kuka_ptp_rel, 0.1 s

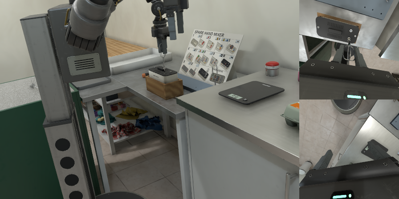R joints 152 37 -122 130 -66 42 -155, 380 -259 400, 0 0 -100, 46 89 0, 110. L joints 118 30 -109 131 -71 15 29, 409 192 246, -1 0 -100, 32 -95 0, 33. Torso joints 777. Base. Camera 133 -1268 568, 11 93 -36, 98 -17 -12

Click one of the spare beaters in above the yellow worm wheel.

L: PTP_REL {A1 -0.16, A2 0.08, A3 -0.08, A4 0.07, A5 0.02, A6 -0.21, A7 0.47}
L: GRIP(0.0)
